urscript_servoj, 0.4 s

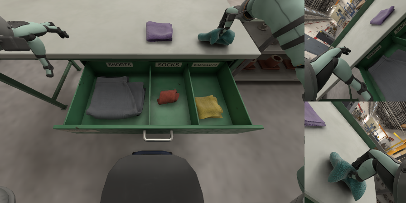R joints 78 63 -34 83 76 -80 55, 732 -308 269, 18 0 -98, 98 0 18, 8, tips 10 21 104, 18 41 105, 3 43 108. L joints 61 79 -4 135 114 -125 103, 491 266 336, 9 0 -100, -100 -2 -9, 81, tips 13 31 89, 18 -110 90, 3 -110 91. Torso joints 97. Base. Head 0 45. Camera 245 0 550, 42 0 -91, 0 -100 0
servoj([1.3622, 1.1064, -0.6020, 1.4488, 1.3318, -1.4040, 0.9608]) # right
rq_move(230) # right
set_thumb([0.010, 0.021, 0.104]) # right
set_index([0.018, 0.041, 0.105]) # right
set_middle([0.003, 0.043, 0.108]) # right
servoj([1.0568, 1.3798, -0.0630, 2.3555, 1.9966, -2.1789, 1.7970]) # left
rq_move(0) # left
set_thumb([0.013, 0.031, 0.089]) # left
set_index([0.018, -0.110, 0.090]) # left
set_middle([0.003, -0.110, 0.091]) # left
set_torso([0.097])
set_base([0.000, 0.000, 0.0000])
set_head([-0.0014, 0.7850])

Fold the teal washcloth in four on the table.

servoj([1.3567, 1.1260, -0.6163, 1.4740, 1.4226, -1.4898, 0.9961]) # right
rq_move(255) # right
set_thumb([0.018, 0.064, 0.083]) # right
set_index([0.014, 0.014, 0.088]) # right
set_middle([0.005, 0.025, 0.097]) # right
set_thumb([0.012, 0.032, 0.089]) # left
set_middle([0.004, -0.110, 0.091]) # left
set_base([0.000, 0.000, -0.0001])
